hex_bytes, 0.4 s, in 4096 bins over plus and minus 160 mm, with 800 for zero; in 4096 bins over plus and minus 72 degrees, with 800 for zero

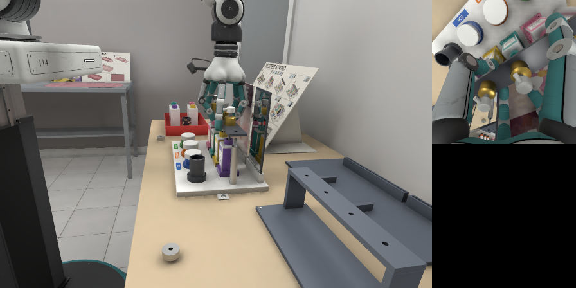R 25 159 684, 0 100 0, 98 0 18, 39, tips 0 -28 146, 90 -30 145, 16 22 146, -16 22 146, -90 -30 145. Base. Camera 299, 1 33 94, 100 -3 0

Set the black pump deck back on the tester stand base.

8067F7824800800800D8F800800800800800800800800800800800800800800800800800800
